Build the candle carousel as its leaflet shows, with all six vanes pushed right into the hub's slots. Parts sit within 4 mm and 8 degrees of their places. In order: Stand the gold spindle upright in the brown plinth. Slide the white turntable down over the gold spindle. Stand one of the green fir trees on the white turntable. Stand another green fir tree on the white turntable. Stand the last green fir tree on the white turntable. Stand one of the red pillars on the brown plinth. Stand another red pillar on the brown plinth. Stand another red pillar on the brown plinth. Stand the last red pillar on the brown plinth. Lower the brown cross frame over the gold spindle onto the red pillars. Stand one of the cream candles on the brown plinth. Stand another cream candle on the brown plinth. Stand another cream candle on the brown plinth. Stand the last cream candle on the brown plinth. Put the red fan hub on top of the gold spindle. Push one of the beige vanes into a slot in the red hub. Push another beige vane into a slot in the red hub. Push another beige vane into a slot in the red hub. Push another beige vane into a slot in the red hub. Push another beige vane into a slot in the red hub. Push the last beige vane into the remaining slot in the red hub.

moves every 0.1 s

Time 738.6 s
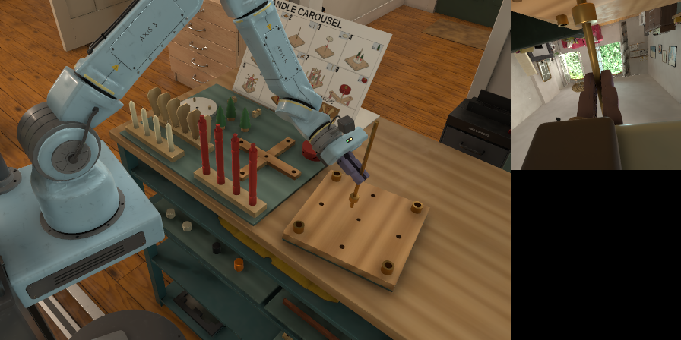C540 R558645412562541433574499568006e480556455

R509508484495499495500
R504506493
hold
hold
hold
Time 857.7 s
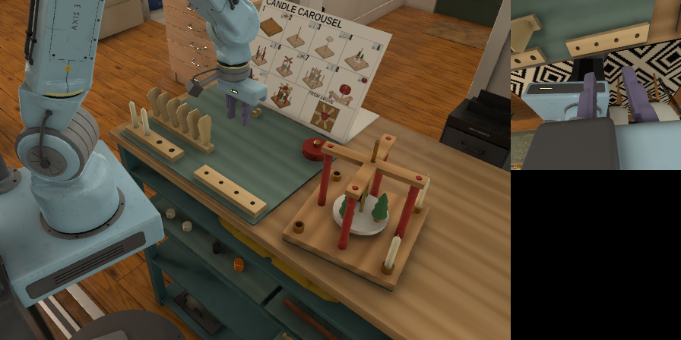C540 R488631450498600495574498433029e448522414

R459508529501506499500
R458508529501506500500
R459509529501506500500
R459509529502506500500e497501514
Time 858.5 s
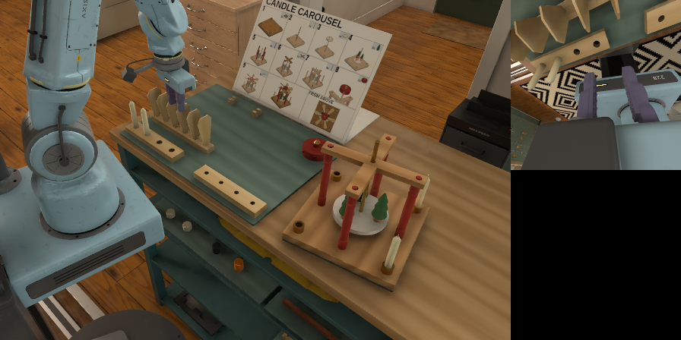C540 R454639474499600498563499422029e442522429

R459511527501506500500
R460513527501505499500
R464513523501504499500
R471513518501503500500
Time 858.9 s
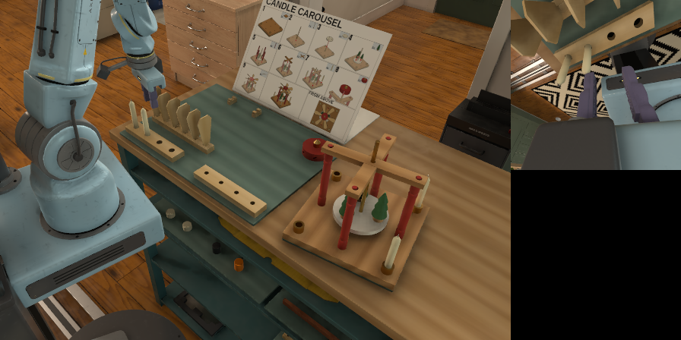C540 R434645487501600500556499417029e438525443

R483512511
R493508505500501500500
R498503502
hold
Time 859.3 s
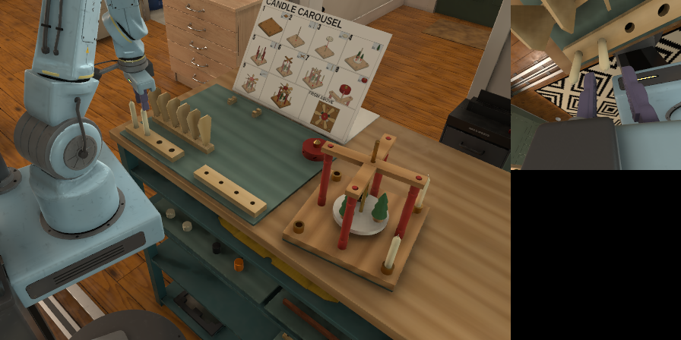C540 R429648490501600500554500416029e437527449

hold
hold
hold
R500508500
R500518499
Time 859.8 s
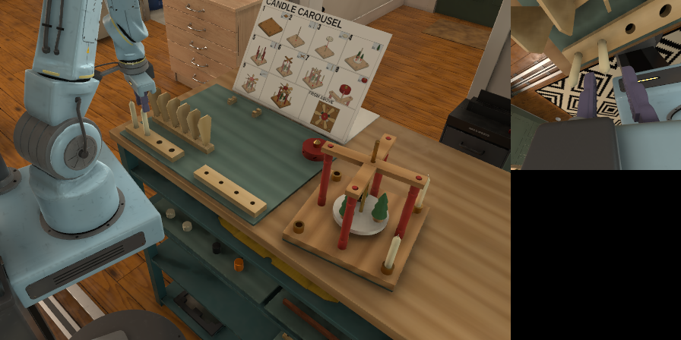C540 R429650490501600500554500416029e437528450

R500524500500500501500
R500524499
R501519498
R501512497
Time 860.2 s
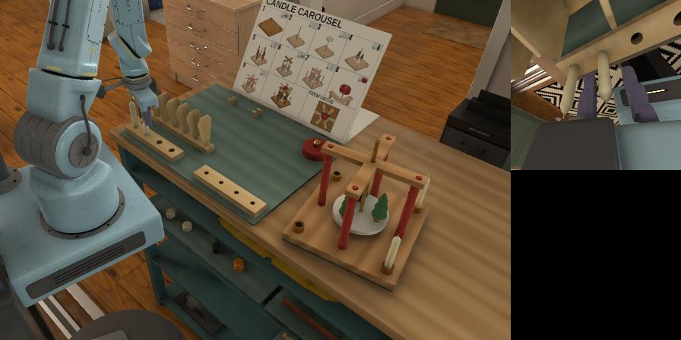C540 R429660489500600500554500416029e438533459

R501505498
hold
R500500500
R500500500500500500470
hold
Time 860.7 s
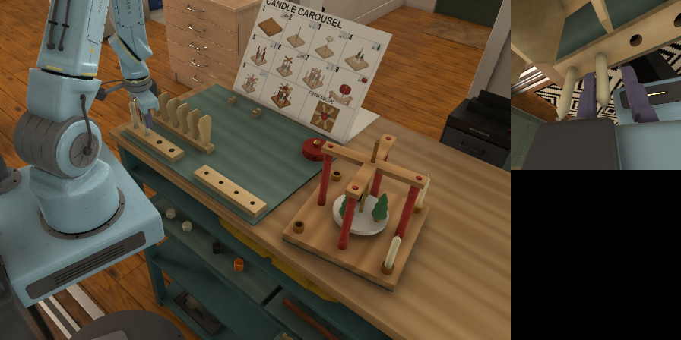C540 R430661489500600500554500416028e437534461

hold
hold
hold
hold
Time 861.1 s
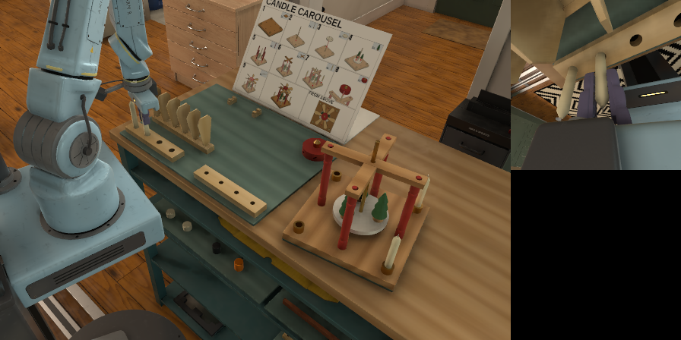C540 R430661489500600500554500416012e437534461

R500497500e503499496
R500492500e505496491
R500487500e504493486
R500483500e503491483
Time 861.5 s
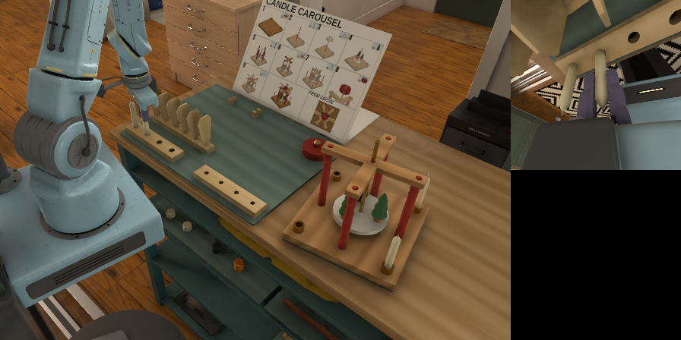C540 R430658489500600500554500416012e438532457

R500484500e502492484
R500489500e501494488
R500494500e501497493
R500497500e501499497
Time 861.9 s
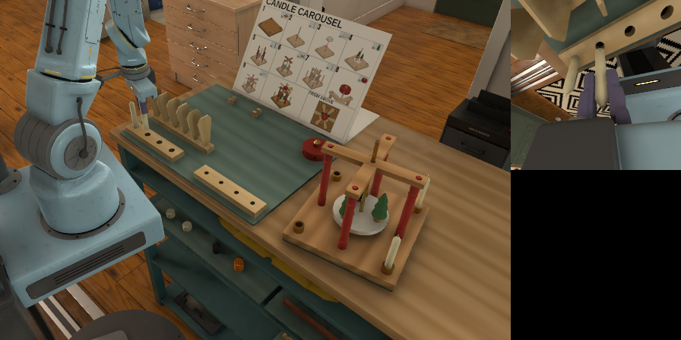C540 R430652489500600500554500416012e439529452

hold
hold
R507496496
R516491491
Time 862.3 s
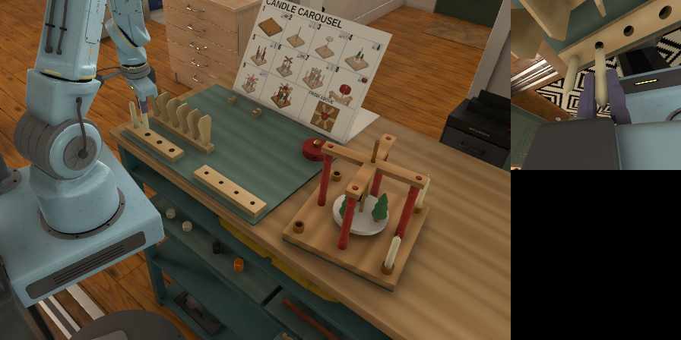C540 R431651488500600500554500416012e440529450

R526486484500501500500
R534483479500502500500
R539483474500503500500
R541485472500504500500
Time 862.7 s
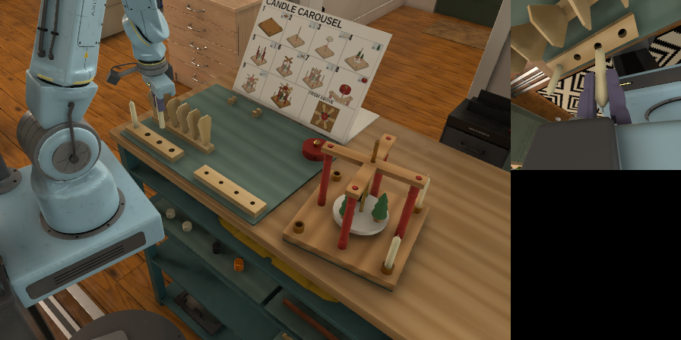C540 R445644479500600500551500414012e443524436

R543487473500505500500
R545490474500506500500
R547493479499506500500
R549495482499507500500
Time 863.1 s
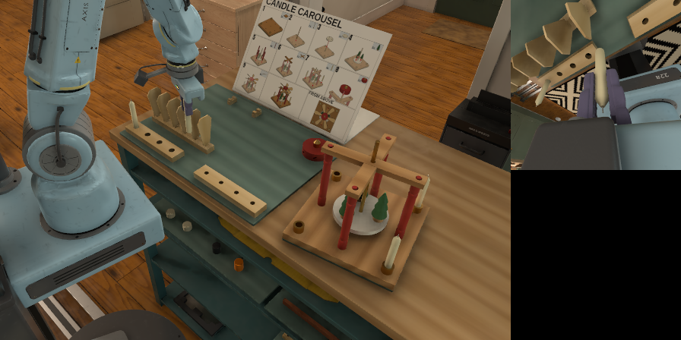C540 R465640468499600500544501410012e446522425

R551497487500507500500
R553499490500506499500e527509491
R553501493499506499500
R552502494499506500500
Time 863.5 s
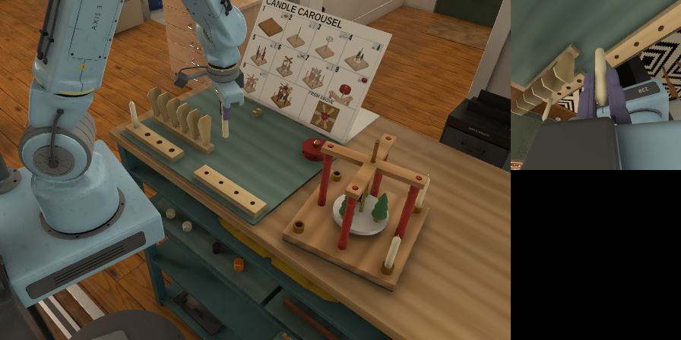C540 R485639463499600500536500407012e456526421

R553502494500505500500
R554503493500504500500
R553504492500504500500
R552505491500504499500
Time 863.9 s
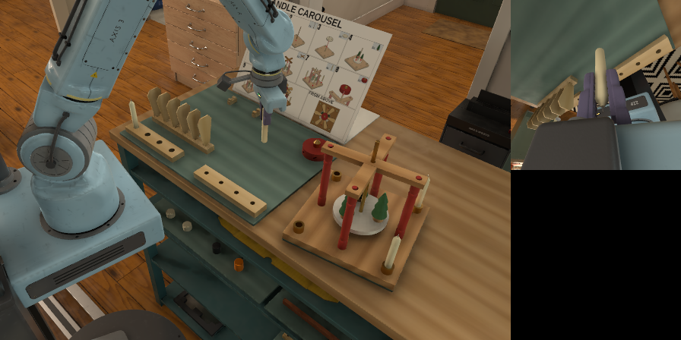C540 R511640460498600500528500404012e469533419

R552506489500503499500
R550507487500503500500
R549509486
R549511484500502499500
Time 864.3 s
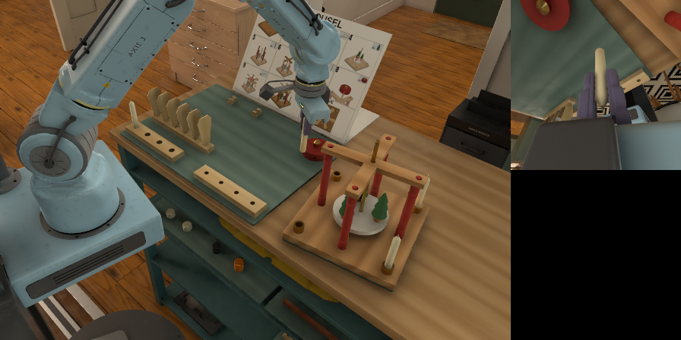C540 R531643455498600500525500403012e482542417

R544513483500502499500e526525491
R538515483
R525514487500501500500
R513512494
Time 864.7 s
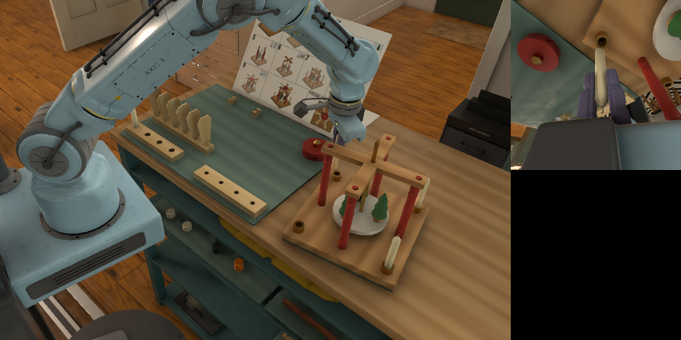C540 R549649447499600500523500403012e492552413

R505507497
R501502499
hold
hold
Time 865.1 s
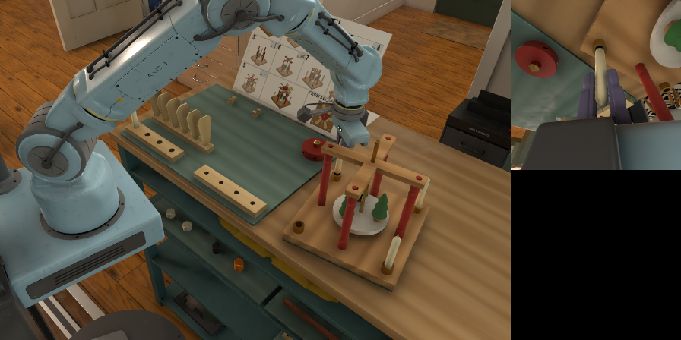C540 R551651446499600500522500402012e493554413

R500500500500500498500
R500500500500500497500
R499500500500501497500
R500500500500501497500
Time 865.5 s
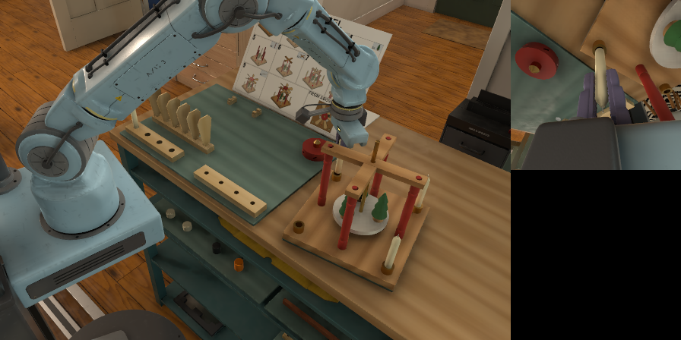C540 R551651446502600500522499402012e492553414

R500500500500500497500
R499500500500500497500
R500502500500500498500
R500505500
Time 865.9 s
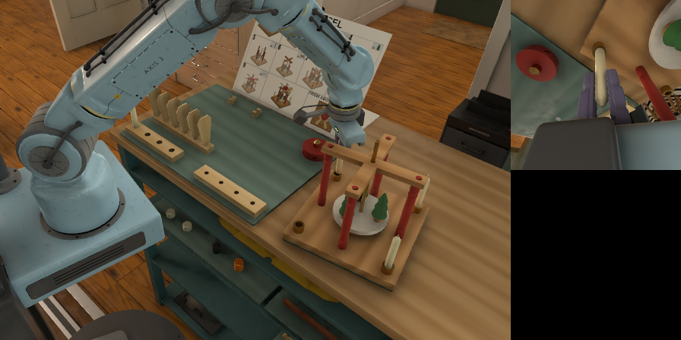C540 R551651446506600499521498402012e491551414

R500508500
R499508500
R500511500
R500515500
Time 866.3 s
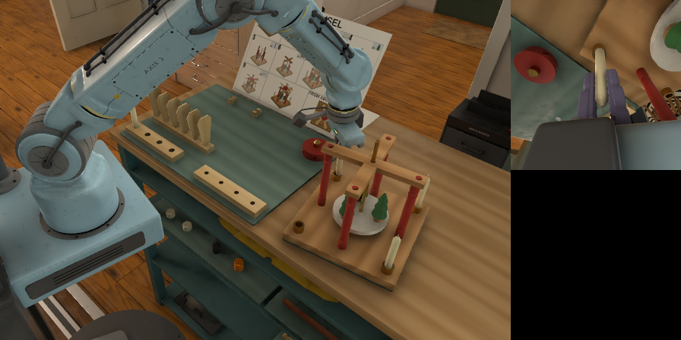C540 R551653446507600499521498402012e492552415

R500515500500500501500
hold
hold
R500511500
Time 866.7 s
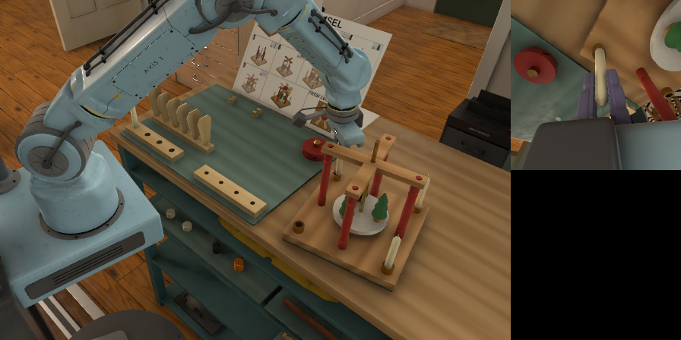C540 R551653446508600499521497402012e492552415

R500507500
R500502500500500500500
R500498500
R500494500
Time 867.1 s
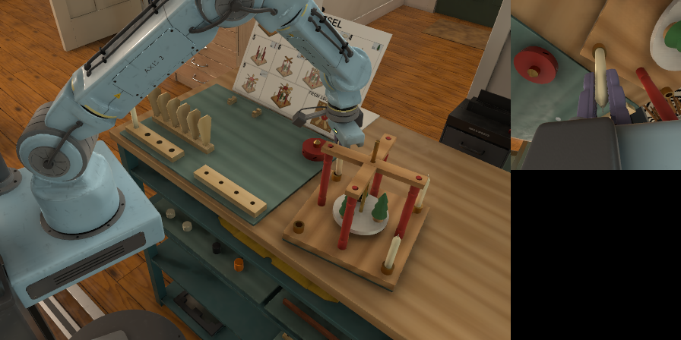C540 R551653446508600498521497402012e491551415

R500492500
R500494500
hold
hold
hold
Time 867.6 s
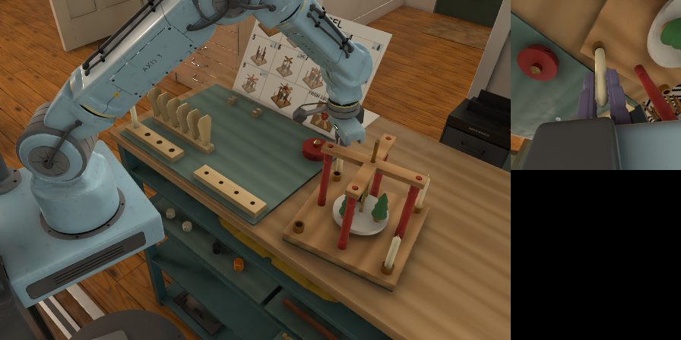C540 R551650446508600499521497402012e490550415

R500501500500500501500
R500502500501500503500
R500503500501500504500
R500503499501500505500
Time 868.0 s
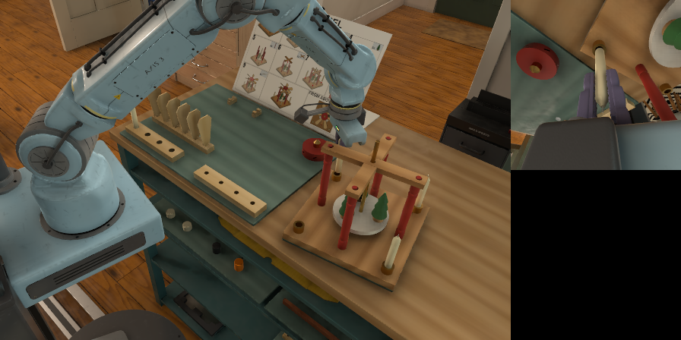C540 R551651446503600500521499402012e491552414

R500502500501500504500
R500502500501500503500
R500503500
R501505500
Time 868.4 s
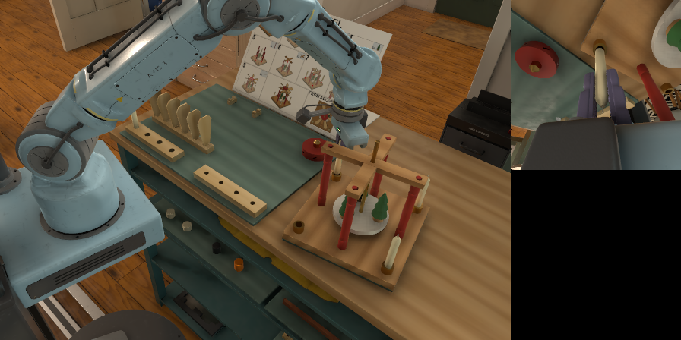C540 R551652446499600501521501402012e493554413

R500507500
R500509500
R500510500
R500509500
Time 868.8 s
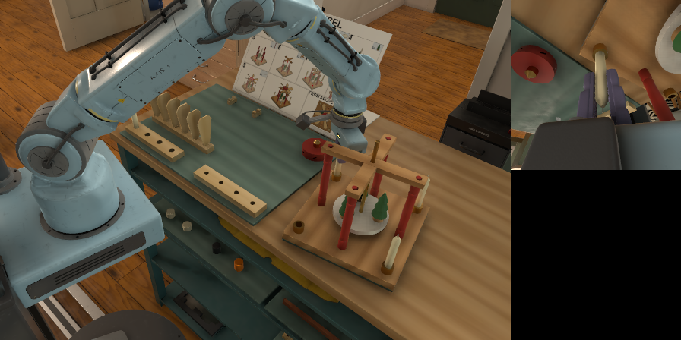C540 R551656446499600501521501402012e495555414

R500505500
hold
hold
R500501500500500501511
hold
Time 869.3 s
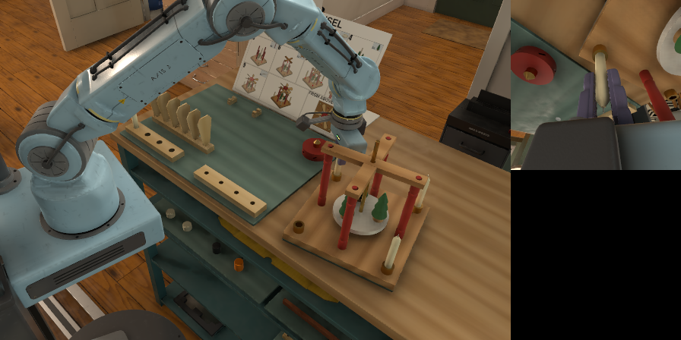C540 R551657446499600501521501402018e495556414

R500501500
hold
R500494501
R500483502500500499500
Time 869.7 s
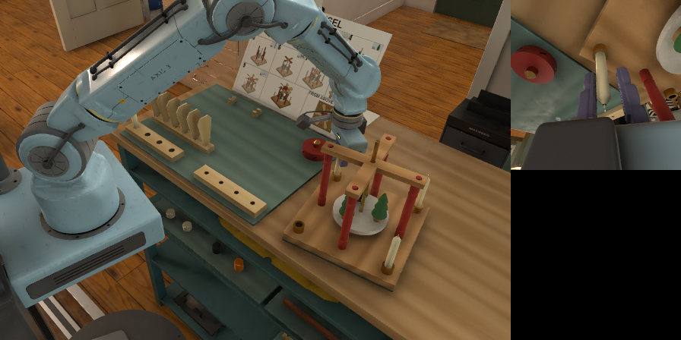C540 R551656446498600501521501402023e495556414

R499473503500500499507
R498469502e488485495
R492474503
R482486506
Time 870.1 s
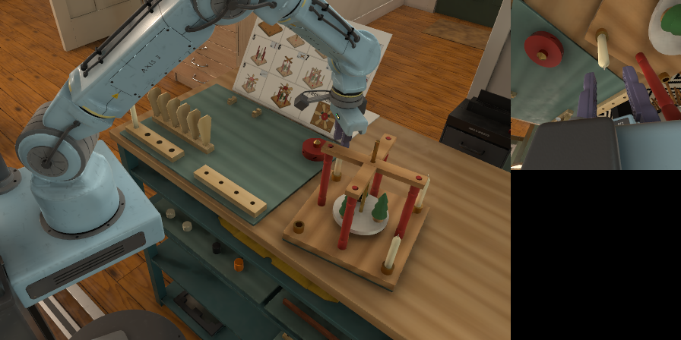C540 R548643448499600501521501402030e490549413

R470495514500499500500
R459499518
R452500520500499500500
R451501520
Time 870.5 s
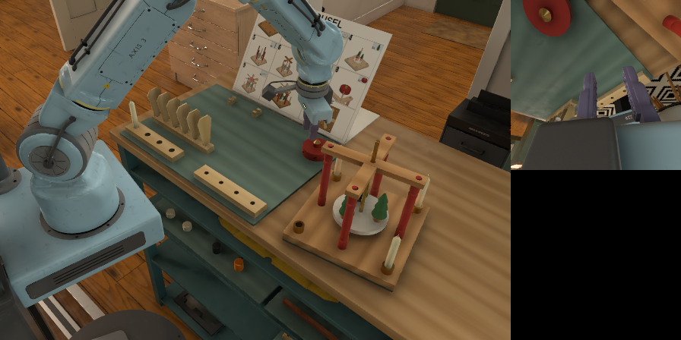C540 R532643455500600501523501403030e481541416

R451502520500498500500
R450501519
R450501519500498500500
R450500518500497500500
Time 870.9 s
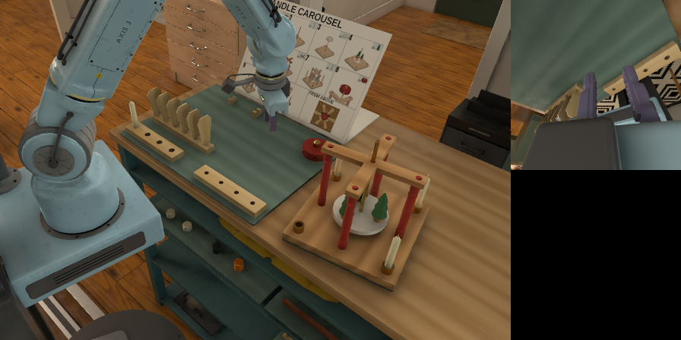C540 R508644465500600501526501403030e471534422

R449499517e478488509
R449498517500498500500
R450498517500498500500
R449498518500498501500
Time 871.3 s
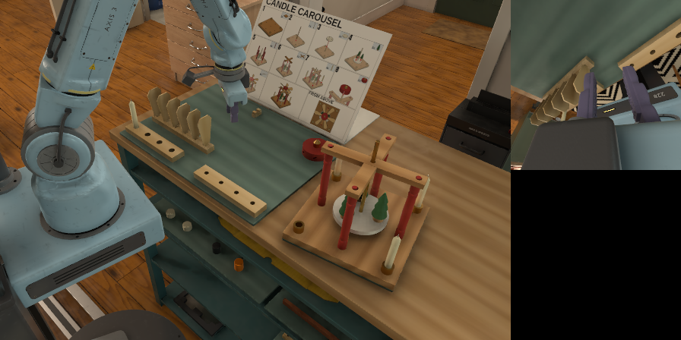C540 R485643472501600501529500404030e460529427

R449498518
R450500519500499500500
R450501520
R451501519
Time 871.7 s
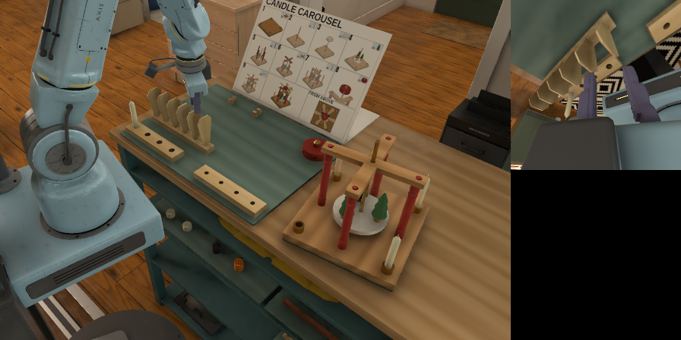C540 R463643481501600500530500405030e450526434

R451502519
R451502520
R450503521
R451504520e486504520
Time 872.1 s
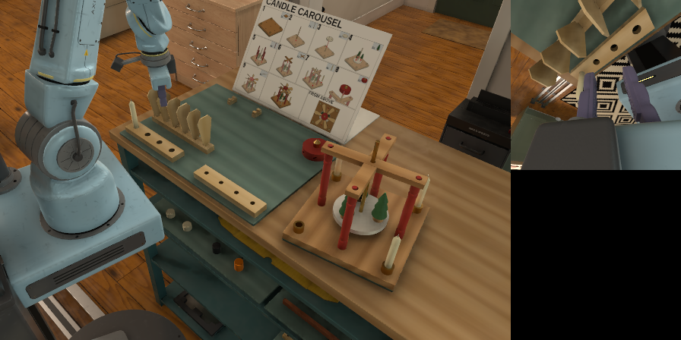C540 R441644490501600500530500404030e441526442

R452506520
R454507519500499501500
R462507516
R475508511
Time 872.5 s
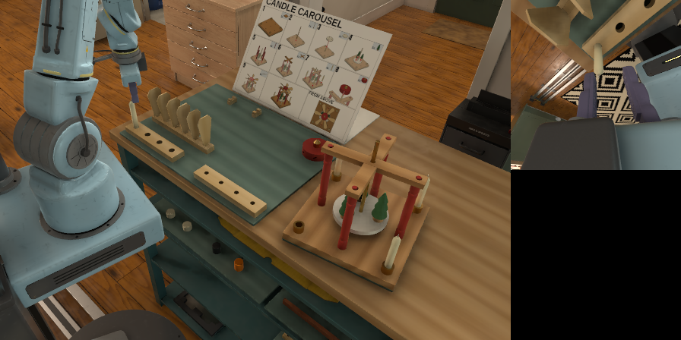C540 R423647498500600500530500405030e435528452

R487506505500500500500
R495503502
hold
hold
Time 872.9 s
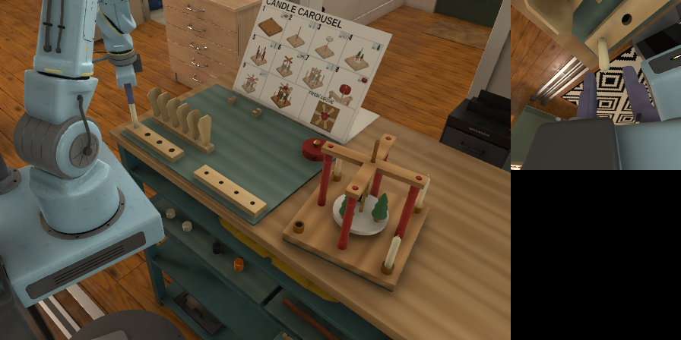C540 R420648499500600500530500405030e433529455

hold
R500508500
R500517500
R500524500
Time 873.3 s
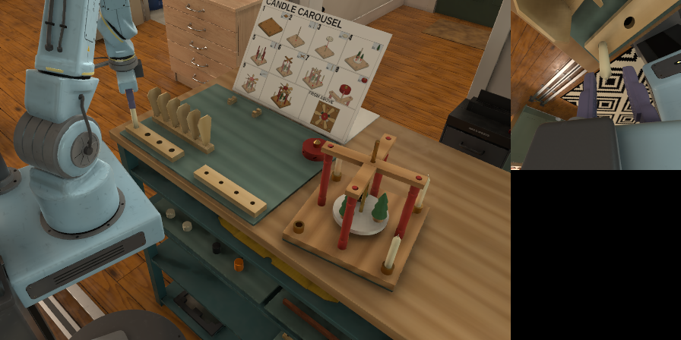C540 R420653499500600500530500405030e433531458

R500524499
R501519497
R501512497
R500505498
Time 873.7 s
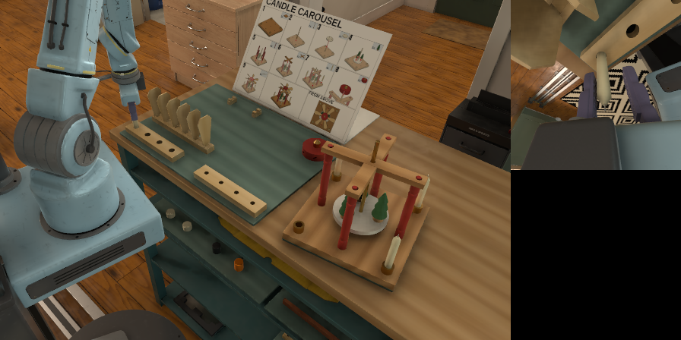C540 R421661498500600500530500405030e432535465

hold
hold
R500500500500500500470
hold
hold
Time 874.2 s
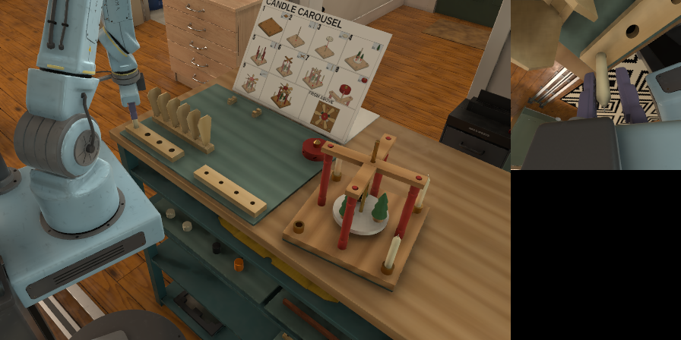C540 R421661498500600500530500405017e432536465

hold
hold
R500500500
R500499500
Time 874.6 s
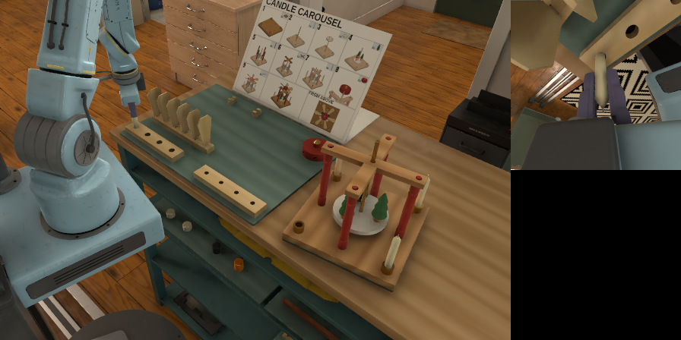C540 R421661498500600500530500405012e432536465

R500495500
R500489500
R500484500
R500483500
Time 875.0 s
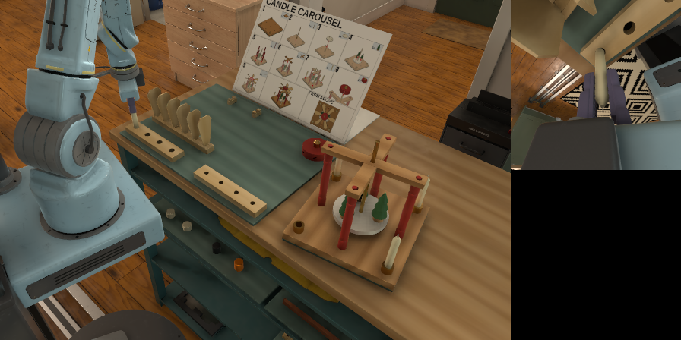C540 R421657497500600500530500405012e432533462

R500486501
R500491500
R500496500
hold
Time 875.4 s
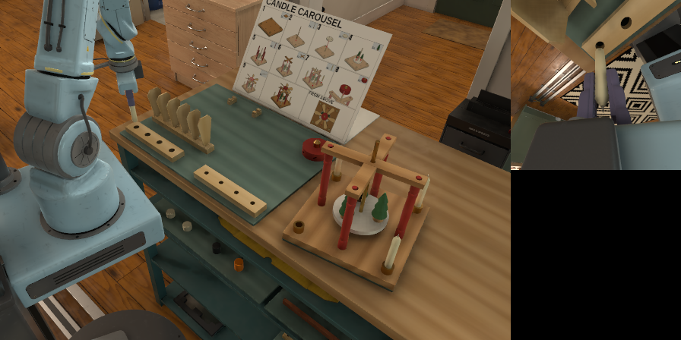C540 R421652497500600500530500405012e433531457

hold
R508496497500501500500
R517490492
R527484486500501500500
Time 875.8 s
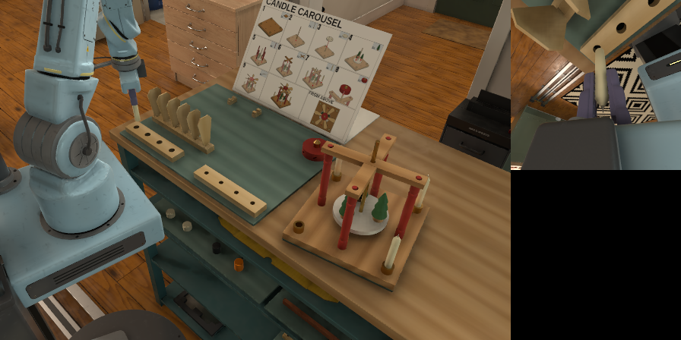C540 R424650496500600500530500404012e434529454

R535479481500502500500
R539478478500502500500e513487462
R541478476500502500500
R541481474
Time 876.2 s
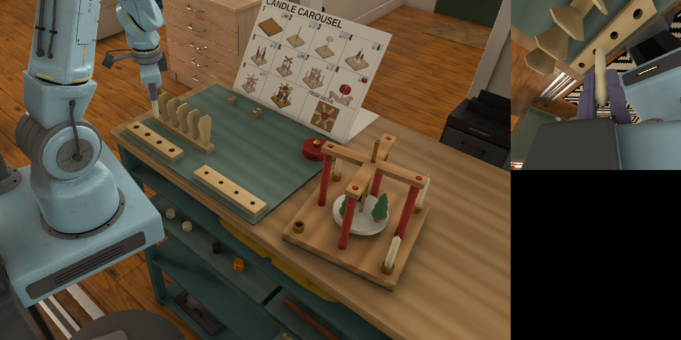C540 R441641487500600501527501404012e439524438

R541484472499501500500
R543488471500501500500
R543492470500501500500
R542495468
